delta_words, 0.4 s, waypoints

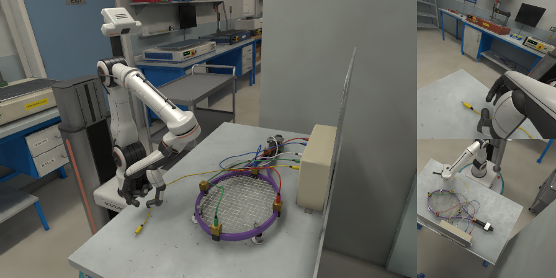R -235 570 692, -4 96 -29, -98 1 18, 9, tips 25 45 154, 25 88 157, 9 62 105, -14 57 94, -30 56 85. Base. Camera 619, -2 44 90, 100 5 0

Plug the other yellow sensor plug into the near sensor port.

R left 5 down 20 near 11 tipnear 1 cw 2 tipleft 1 open 1t500499500i500500500m499500500r500500500l500500499 B500500500
